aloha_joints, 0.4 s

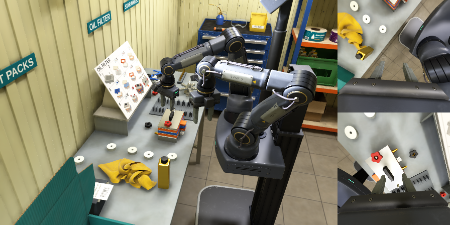R joints -68 49 -52 88 16 69 138, 436 7 162, 0 -7 -100, 86 -52 4, 46. L joints -22 -21 -7 114 -22 92 -45, 251 270 280, 1 0 -100, -87 -49 -1, 52. Torso joints 511. Base. Camera 244 1238 918, 12 -83 -54, -99 -16 2
[-0.383, -0.364, -0.125, 1.992, -0.387, 1.600, -0.781, 0.47, -1.186, 0.853, -0.910, 1.532, 0.274, 1.205, 2.411, 0.42, 0.511, 0.000, 0.000, 0.000]

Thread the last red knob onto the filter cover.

[-0.383, -0.364, -0.124, 1.992, -0.387, 1.601, -0.780, 0.47, -1.120, 0.774, -0.892, 1.576, 0.128, 1.183, 2.103, 0.42, 0.511, 0.000, 0.000, 0.000]
